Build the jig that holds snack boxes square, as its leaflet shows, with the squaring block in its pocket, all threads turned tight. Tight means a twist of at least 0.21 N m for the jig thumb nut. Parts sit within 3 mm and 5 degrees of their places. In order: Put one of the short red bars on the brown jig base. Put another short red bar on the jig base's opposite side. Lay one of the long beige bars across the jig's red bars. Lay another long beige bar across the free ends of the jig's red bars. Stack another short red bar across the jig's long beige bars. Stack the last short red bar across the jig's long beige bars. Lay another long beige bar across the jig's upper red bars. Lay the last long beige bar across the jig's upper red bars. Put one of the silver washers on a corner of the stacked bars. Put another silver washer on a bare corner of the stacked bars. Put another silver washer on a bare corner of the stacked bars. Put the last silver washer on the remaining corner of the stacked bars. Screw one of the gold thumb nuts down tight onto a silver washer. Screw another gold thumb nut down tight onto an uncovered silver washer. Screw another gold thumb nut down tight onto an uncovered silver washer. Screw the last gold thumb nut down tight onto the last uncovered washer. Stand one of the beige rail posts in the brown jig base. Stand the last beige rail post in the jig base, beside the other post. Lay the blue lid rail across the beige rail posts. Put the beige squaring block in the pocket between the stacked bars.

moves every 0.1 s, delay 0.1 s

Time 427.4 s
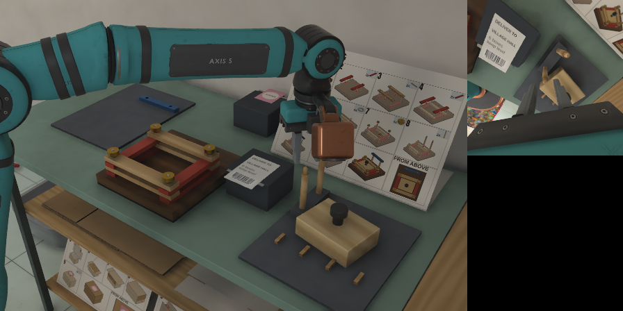C533 R536646471500600500598500520033

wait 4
R498501499
R498504499
R498508499
R498511499
R499514499
R499515499
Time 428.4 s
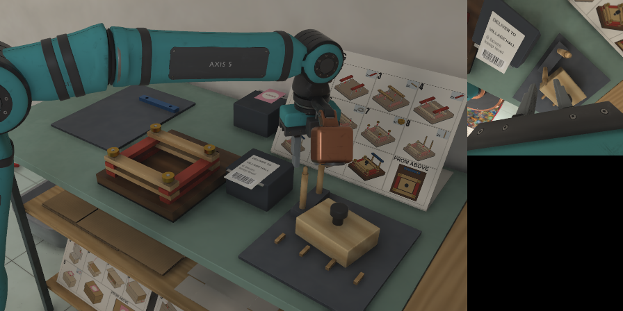C533 R535650470500600500598500520033

R499515500
R498515500
R498515500
R499515499
R499513499
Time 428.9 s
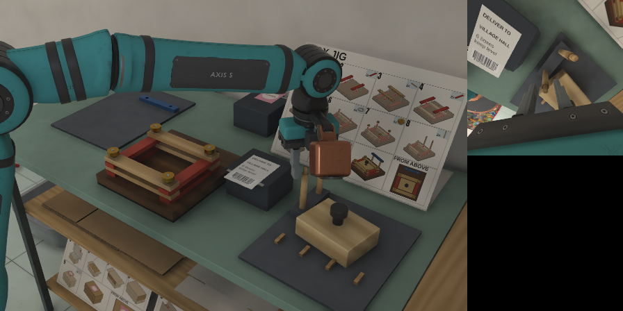C533 R535657470500600500598500520033

R499510500
R499507500
hold
R499501499
hold
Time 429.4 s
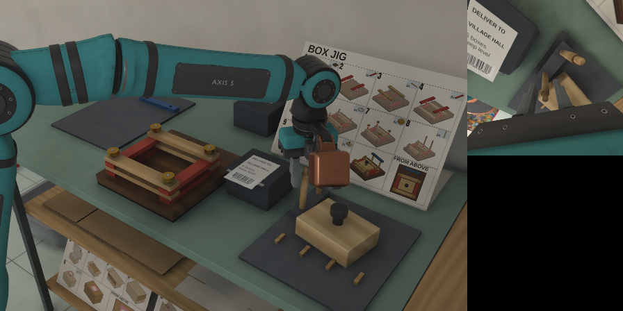C533 R535661470500600500598500520033

R499499500500500500467
hold
hold
hold
hold
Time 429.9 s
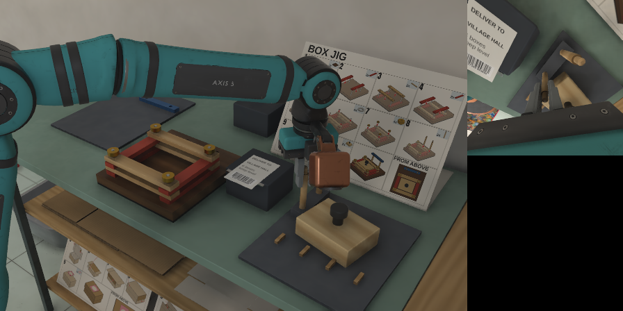C533 R536662471500600500598500520013

hold
R498493499
R498485499
R497470500
R496457502
R489447510500499500500
R481444519500498500500
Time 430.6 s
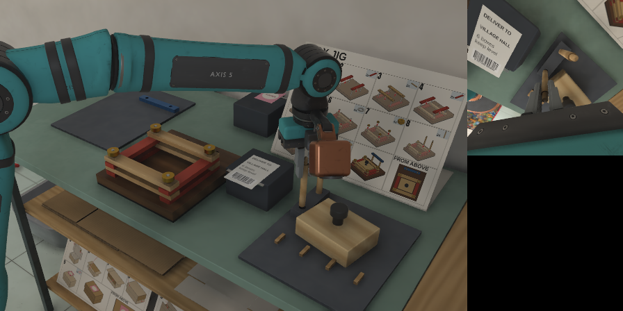C533 R535651471500600500598500520013

R470449529500497500500
R462458537501496500500
R456468543501495500500
R454477547500495500500
R452483548500495500500
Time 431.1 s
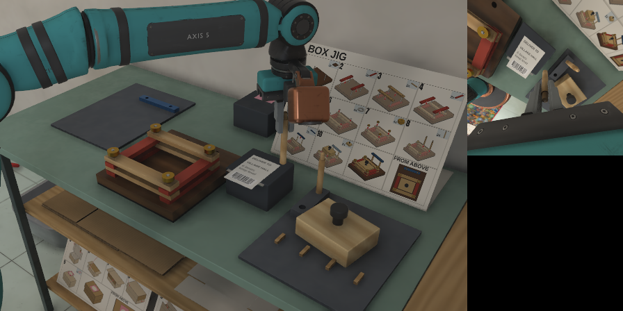C533 R521633485500600500597500526013

R451489549500495500500
R450493549501495500500
R450496550501495501500
R450499550501494501500
R451502550500494501500
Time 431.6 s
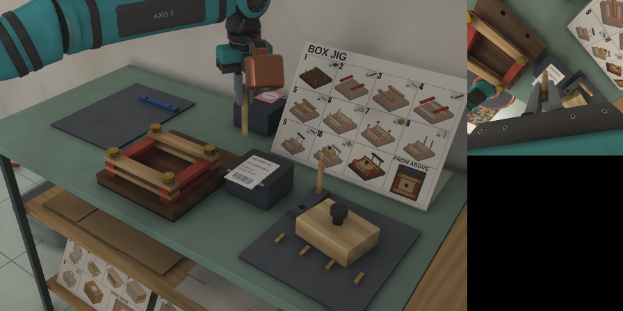C533 R500629507501600499595500533013

R451505550500494500500
R451508550500495500500
R451513549501495500500
R452518547501495500500
R458525542501495501500
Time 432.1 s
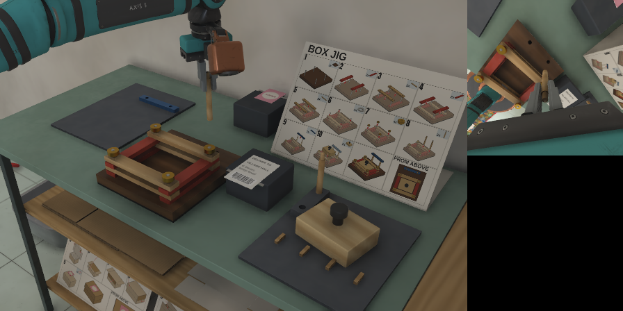C533 R479633528501600499592500540013

R464531535500496501500
R475534525
R484533516
R491525507501499500500
R496517503
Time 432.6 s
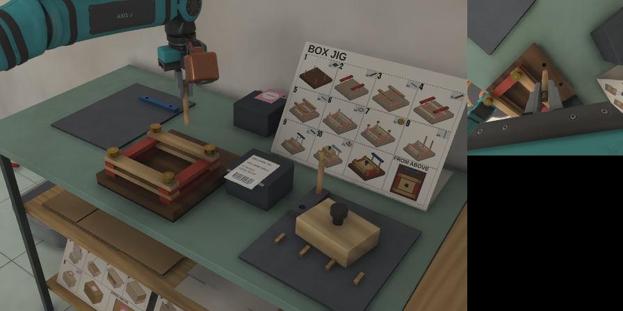C533 R467646541500600499590500544013

R498509500
hold
hold
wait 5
R500500499
R500502499
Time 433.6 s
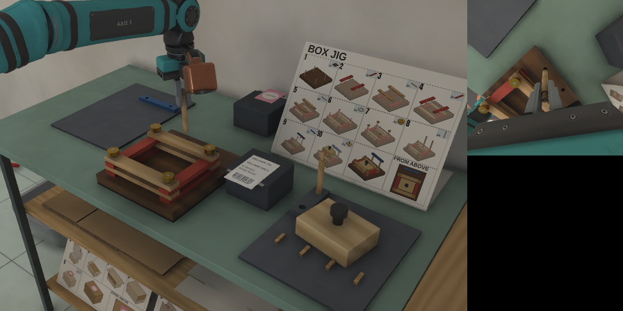C533 R466650541500600499589500545013

R500504499
R499505499
R499505499
R499505499
R499505499
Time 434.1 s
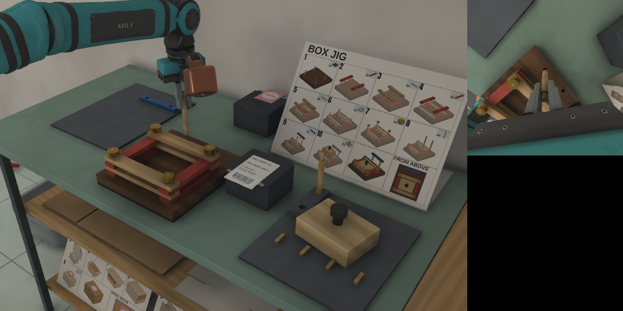C533 R466652541500600499589500545013

R499506499
R500506499
R500505500
R500504500
R499503500
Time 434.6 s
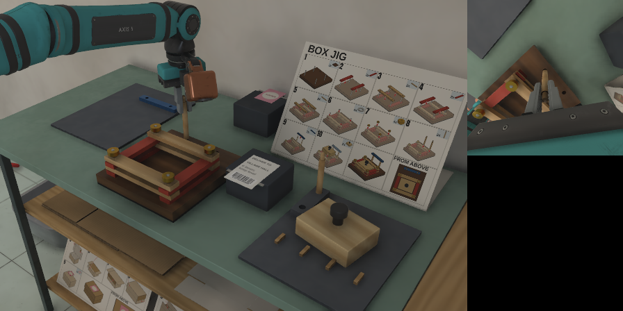C533 R466655541500600499589500545013

R499502499
R499501499
R499501499
R499501499
R499501499
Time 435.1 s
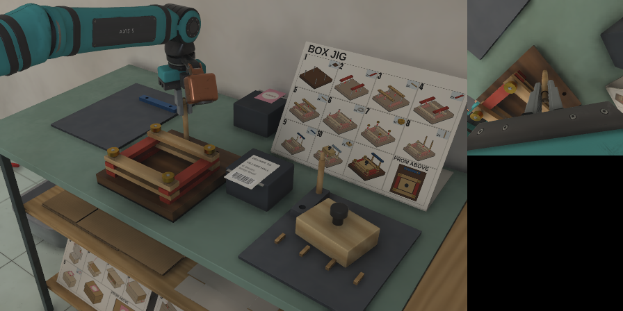C533 R466656541500600499589500545013

R499501499
R499501499
R499503499
R499504500
R500504500
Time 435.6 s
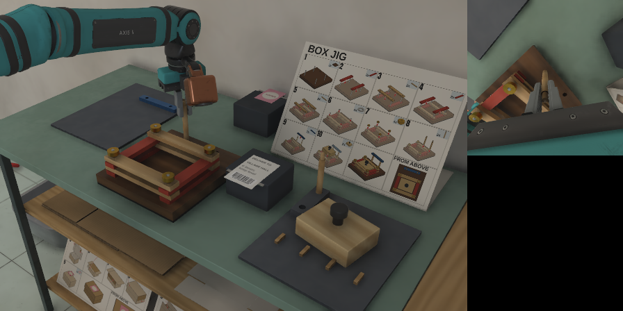C533 R466658541500600499589500545013

R500504500
R499504499
R499504499
R499504499
R499504499
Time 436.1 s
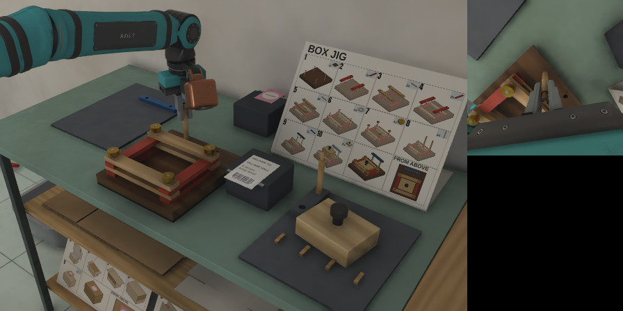C533 R466660541500600499589500545013

R499505499
R499504499
hold
hold
hold
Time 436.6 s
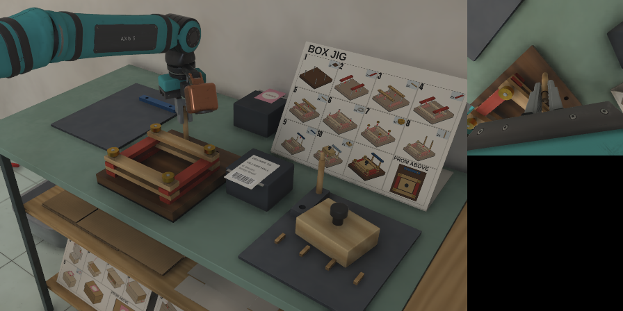C533 R466662541500600499589500545013

R500499500500500500513
hold
hold
R499498499
hold
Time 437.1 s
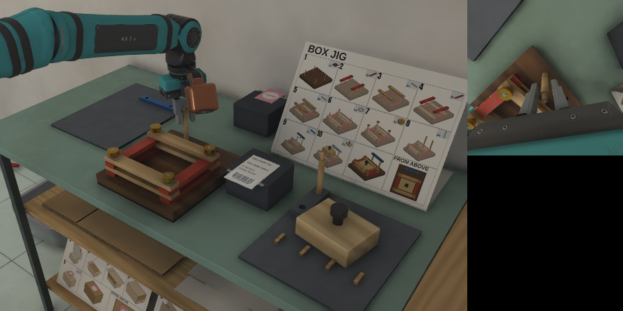C533 R466662541500600499589500545026

hold
hold
R499494499
R499486499
R499472499
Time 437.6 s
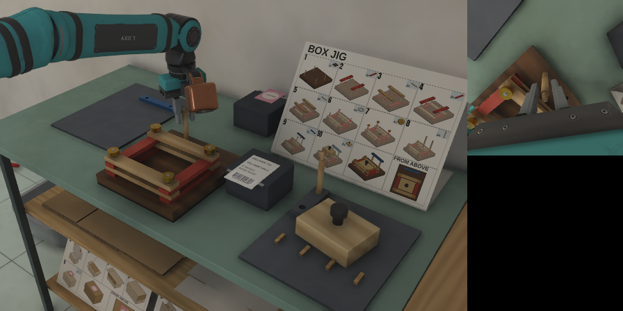C533 R466660541500600499589500545026

R500460499
R502448499
R506445495
R520458484
R536476473
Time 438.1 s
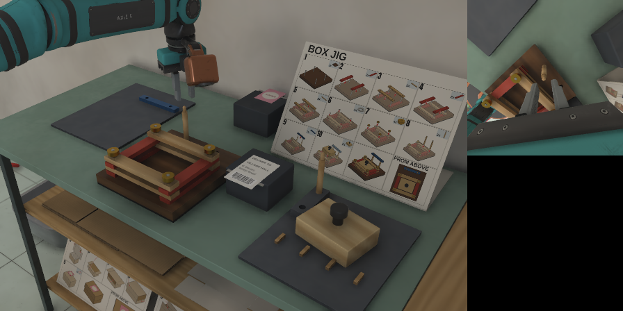C533 R469641539500600499589500545026

R548491465
R553498462500500500503
R553500460
R553502460
R553502460
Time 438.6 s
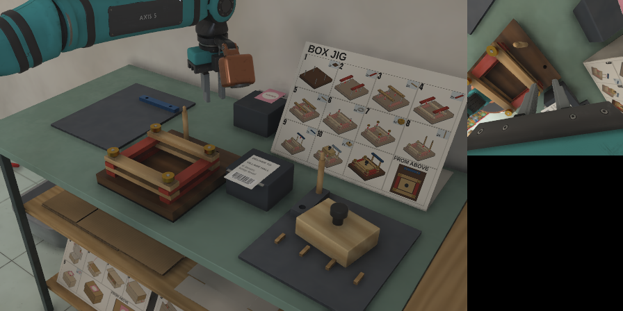C533 R491639524500600500589500545029

R553503461
R552504461
R552504461
R552504461
R553504461500501499503
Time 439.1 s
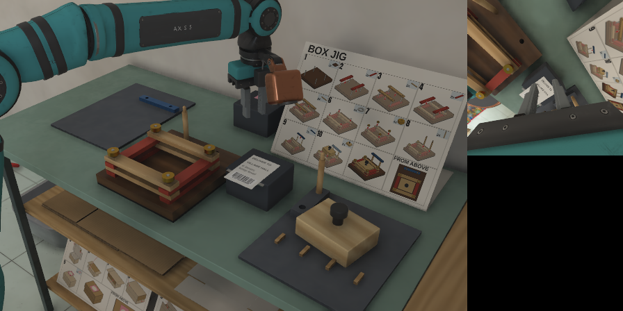C533 R514641507500600500589500545029

R553505461
R552505461
R549506463
R545505466
R538506472
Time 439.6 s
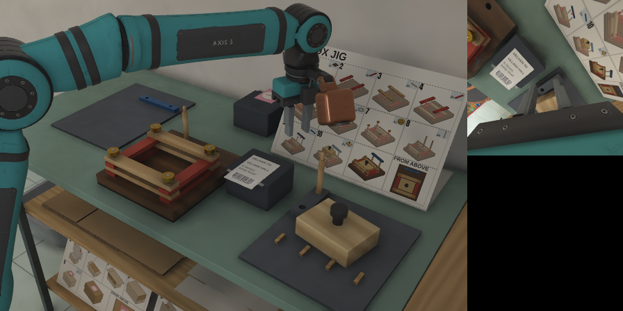C533 R537644491500600500590500544032

R530505477
R520505484
R512503490
R505502495
hold
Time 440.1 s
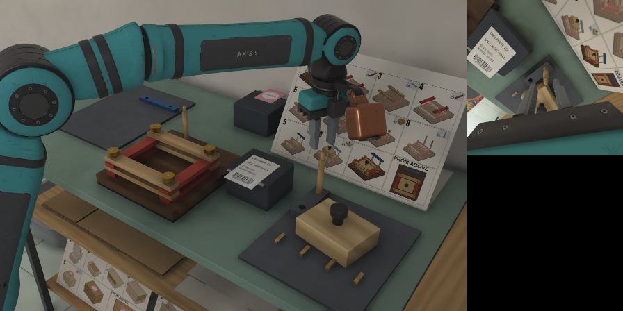C533 R546646485500600500590500544032

hold
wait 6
R499501499
R499504499
R499508498
R498512499
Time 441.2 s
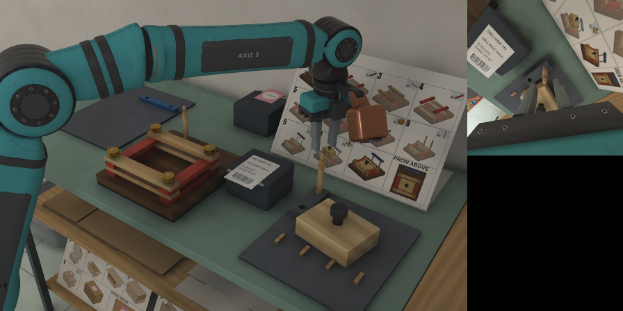C533 R546647484500600500590500544032

R498514499
R499515500
R499515499
R499515499
R499514499
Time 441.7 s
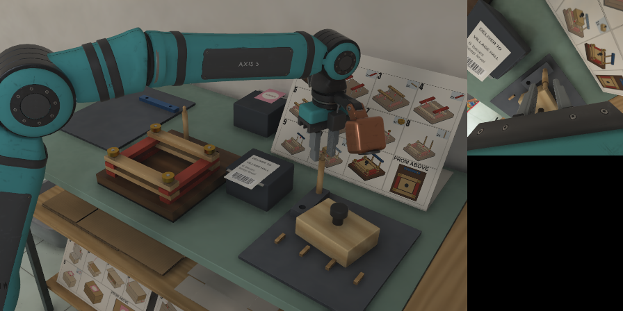C533 R546654484500600500590500544032

R499514500
R499512500
R499510500
R498507500
R498504499
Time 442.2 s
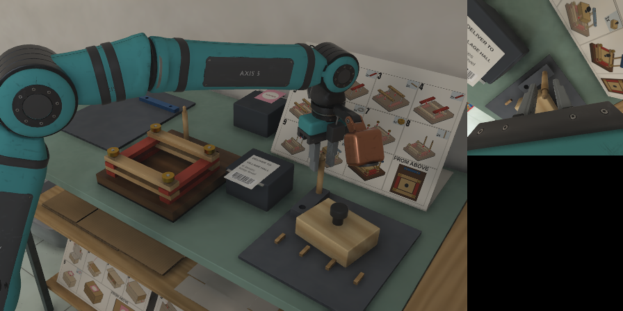C533 R547661484500600500590500544032

hold
hold
R499499500500500500468
hold
hold
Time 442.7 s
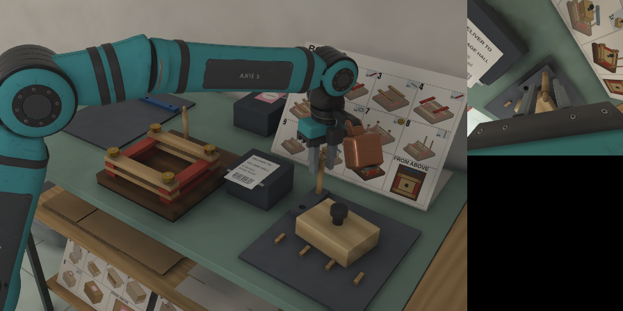C533 R546662484500600500590500544015

hold
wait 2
R499492499
R499485500
R498471500
R495459502
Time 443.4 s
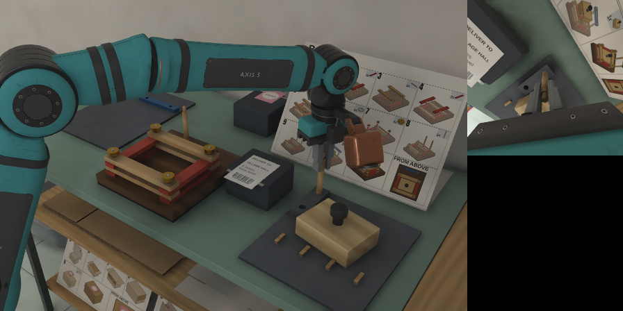C533 R546659484500600500590500544013

R488449507
R478446514
R466453523
R457462530
R450473534
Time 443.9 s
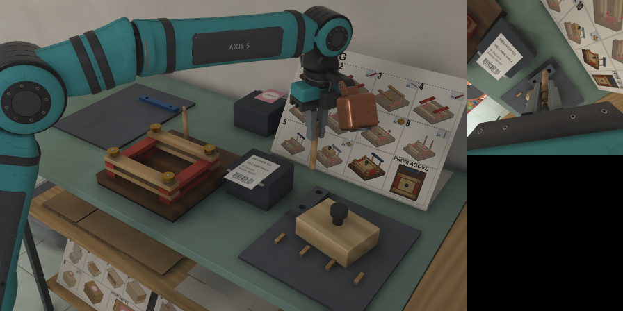C533 R538639490501600500590500544013

R447482537
R444489538
R444494538
R444498538
R444502538
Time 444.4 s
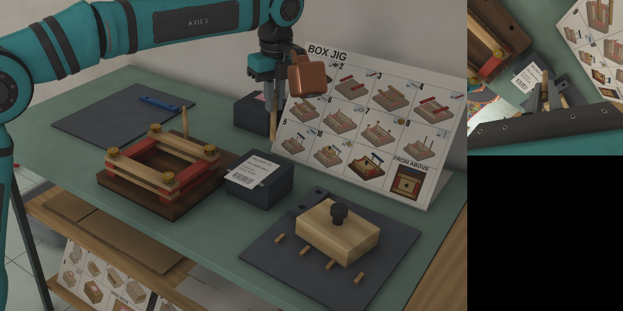C533 R516633506501600499590500544013

R445507538
R446512537
R452519533500499500500
R458526528
R470530520
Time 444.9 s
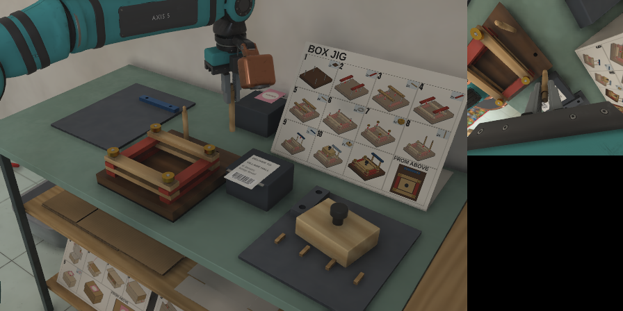C533 R493638521501600499589500545013

R480529513
R490523506
R495516502
R498508500
hold
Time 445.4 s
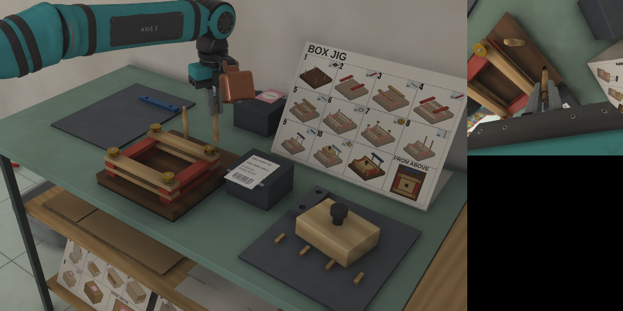C533 R486649526500600499589500545013

hold
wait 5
R499500500
R499502500
R499504500
R499505500
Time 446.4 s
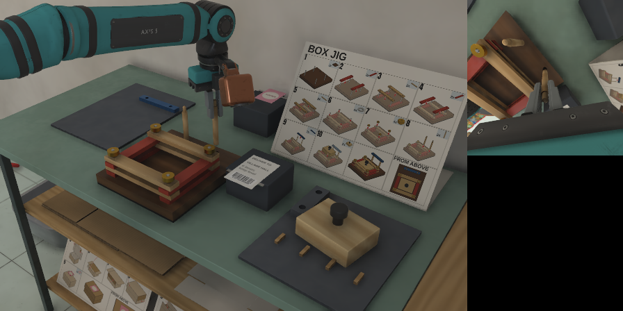C533 R486651526500600499589500545013

R498505500
R498505499
R498505499
R499505499
R499505500
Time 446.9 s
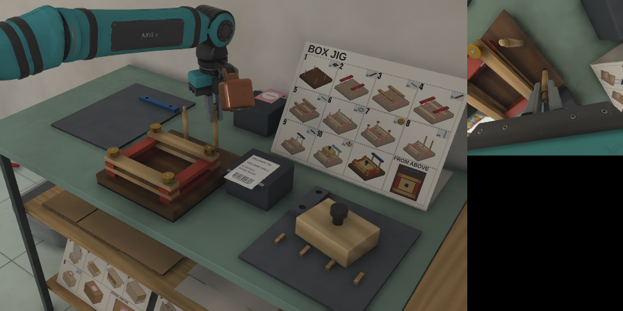C533 R486653526501600499589500545013

R499505500
R499504500
R499503499
R499502499
R499501499
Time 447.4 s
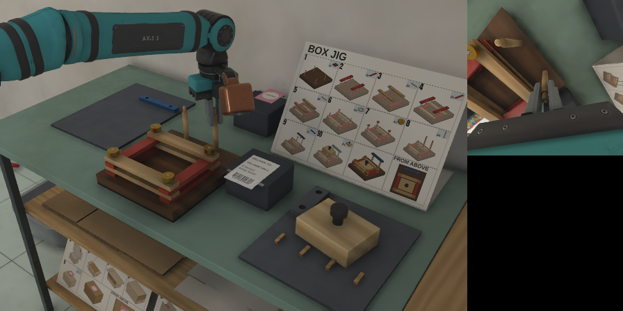C533 R486656526500600499589500545013

R499501500
hold
R499501500
R499501499
R499502499
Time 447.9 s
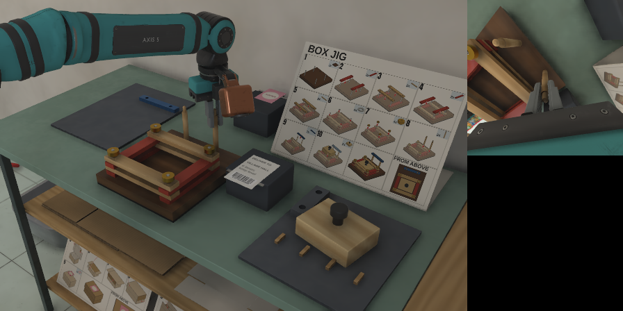C533 R486657526501600499589500545013

R499504499
R499504500
R499504499
R499504499
R499504499
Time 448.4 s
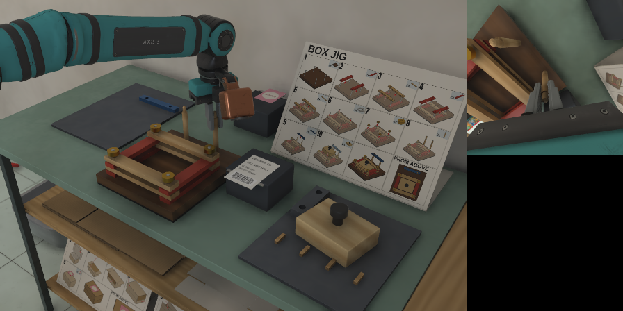C533 R486659526500600499589500545013

R499504500
R499505500
R499505500
R499504499
R499503499
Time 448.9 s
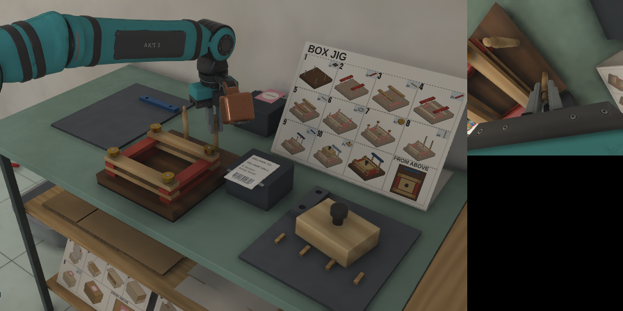C533 R486661526500600499589500545013

hold
hold
R499499500
hold
hold
R499499500500500500513
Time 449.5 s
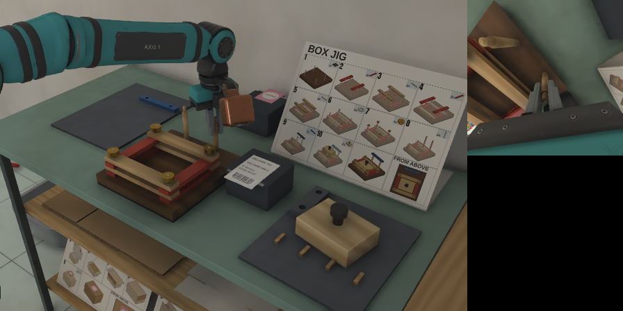C533 R486662526500600499589500545013

hold
hold
R499498499
hold
hold
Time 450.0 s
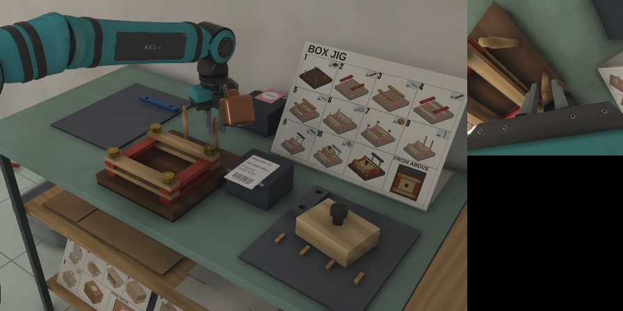C533 R486662526500600499589500545026

hold
hold
R499493500
R499486500
R499472499
R498459500
